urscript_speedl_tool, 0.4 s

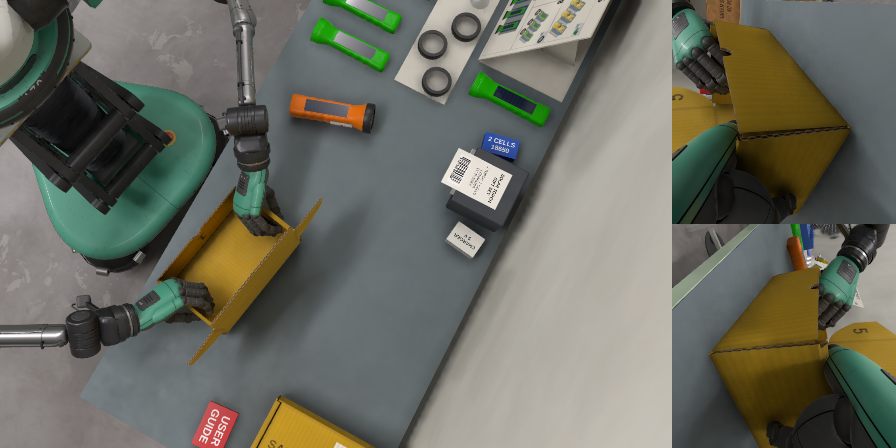R -257 1301 62, 61 75 -24, 53 -16 84, 12, tips 15 33 124, 21 61 124, 4 60 123, -13 60 121, -27 62 109. L -119 1307 237, 54 75 -37, 60 -4 80, 4, tips 11 -38 123, 20 -57 124, 4 -57 123, -13 -57 121, -26 -57 109. Base. Camera 1339, 0 99 17, 100 0 0

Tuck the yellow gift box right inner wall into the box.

speedl(in_tool([0.009, -0.002, 0.011, 0.00, 0.00, 0.00]), a=5) # right
rq_move(254) # right
set_thumb([-0.001, -0.008, 0.002]) # right
set_index([0.000, 0.007, 0.003]) # right
set_middle([0.000, 0.005, 0.002]) # right
set_ring([0.002, 0.003, 0.002]) # right
set_little([0.000, 0.000, 0.000]) # right
speedl(in_tool([0.000, 0.000, 0.000, 0.00, 0.00, 0.00]), a=5) # left
rq_move(254) # left
set_thumb([0.000, 0.000, 0.000]) # left
set_index([0.000, 0.000, 0.000]) # left
set_middle([0.000, 0.000, 0.000]) # left
set_ring([0.000, 0.000, 0.000]) # left
set_little([0.000, 0.000, 0.000]) # left
set_base([0.000, 0.000, 0.000])
